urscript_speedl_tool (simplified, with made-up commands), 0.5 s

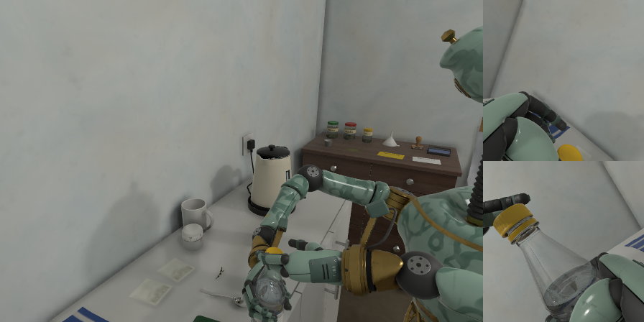R 62 418 400, 53 13 -84, -84 -4 -54, 20, tips 11 23 100, 14 57 103, 3 52 102. L 56 304 413, -41 32 86, 90 0 43, 33, tips 13 -8 105, 13 -71 105, 5 -37 63. Camera 552, 0 34 94, 100 1 0

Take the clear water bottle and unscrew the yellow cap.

right: speedl(in_tool([0.000, 0.000, 0.000, 0.00, 0.00, 0.00]), a=5)
right: rq_move(240)
right: set_thumb([0.000, 0.000, 0.000])
right: set_index([0.000, 0.000, 0.000])
right: set_middle([-0.001, 0.002, 0.000])
left: speedl(in_tool([0.003, -0.002, 0.001, -0.43, 0.00, 0.14]), a=5)
left: rq_move(151)
left: set_thumb([0.000, 0.000, 0.000])
left: set_index([0.000, 0.000, 0.000])
left: set_middle([0.000, 0.000, 0.000])
